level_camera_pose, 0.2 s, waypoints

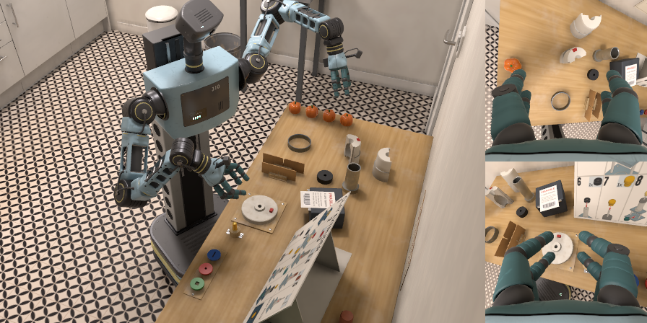R -18 1103 1113, 76 65 1, -18 22 -96, 35, tips 19 -25 131, 19 26 132, -19 26 132, -19 -26 132. L 357 1037 1554, 24 90 -36, -23 -30 -92, 112, tips 19 66 131, 19 -66 131, -19 -66 131, -19 66 131. Base. Camera 1291, -1 67 74, 100 1 0
R495776528576565501482522404035t500500500i500500500m500500500r500500500 L589759639524590464477470408112t500500500i500500500m500500500r500500500 B500500500

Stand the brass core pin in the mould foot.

R494782524564576489464517408025t500505499i500494498m500494498r500506498
